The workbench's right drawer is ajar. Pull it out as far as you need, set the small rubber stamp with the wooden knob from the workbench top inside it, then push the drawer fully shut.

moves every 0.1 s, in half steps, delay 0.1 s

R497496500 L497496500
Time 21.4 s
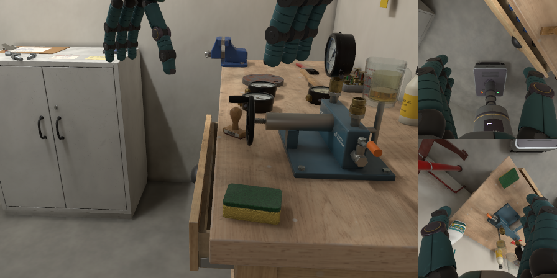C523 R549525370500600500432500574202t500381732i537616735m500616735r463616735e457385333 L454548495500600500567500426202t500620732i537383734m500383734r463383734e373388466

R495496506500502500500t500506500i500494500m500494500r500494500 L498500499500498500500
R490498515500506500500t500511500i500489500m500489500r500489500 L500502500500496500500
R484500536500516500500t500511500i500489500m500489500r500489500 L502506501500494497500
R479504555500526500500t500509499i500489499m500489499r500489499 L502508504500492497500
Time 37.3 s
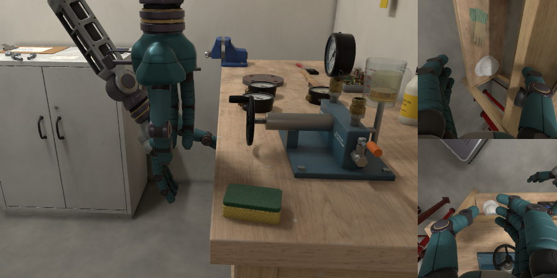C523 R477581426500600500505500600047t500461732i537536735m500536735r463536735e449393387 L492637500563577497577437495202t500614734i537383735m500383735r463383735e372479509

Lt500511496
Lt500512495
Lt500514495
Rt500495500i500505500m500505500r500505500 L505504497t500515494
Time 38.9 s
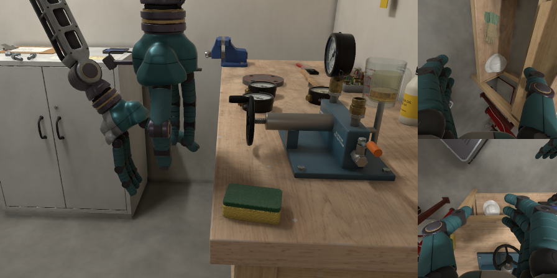C523 R477582426500600500505500600089t500440732i537557735m500557735r463558735e449393387 L462632501559581497580441496202t500620732i537383735m500383735r463383735e357464518

hold
hold
R498496499
L498496499
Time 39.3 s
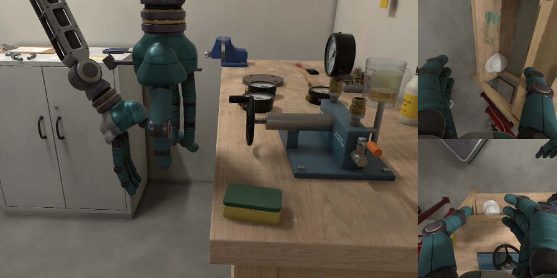C523 R477582426500600500505500600089t500440732i537557735m500557735r463558735e449393387 L462632501559581497581441496202t500620732i537383735m500383735r463383735e357464518

hold
hold
hold
hold
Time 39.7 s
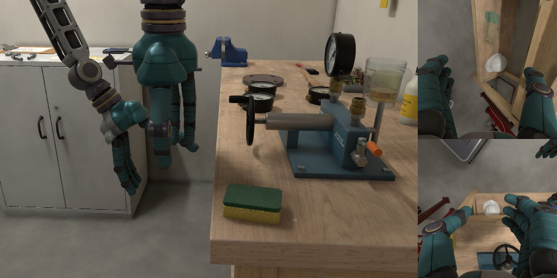C523 R477581426500600500505500600089t500440732i537557735m500557735r463558735e449393387 L462632501559581497581441496202t500620732i537383735m500383735r463383735e357464518

done
